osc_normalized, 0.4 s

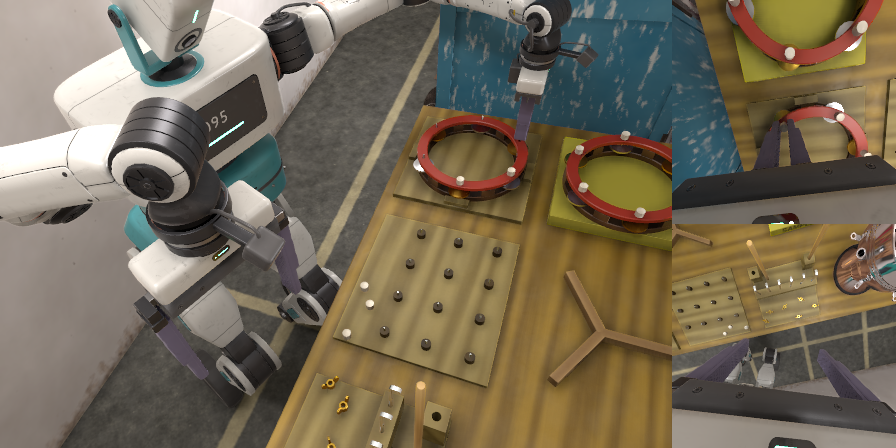R 470 -200 318, 0 0 -100, 0 -100 0, 128. L 420 532 73, 0 0 -100, 37 -93 0, 14. Base. Camera 782 -298 820, -50 41 -76, 72 69 -11

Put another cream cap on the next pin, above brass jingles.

[0.000, 0.000, 0.000, 0.000, 0.000, 0.000, -1.00, 0.006, 0.003, -0.019, 0.000, 0.000, 0.000, 1.00, 0.000, 0.000, 0.000]
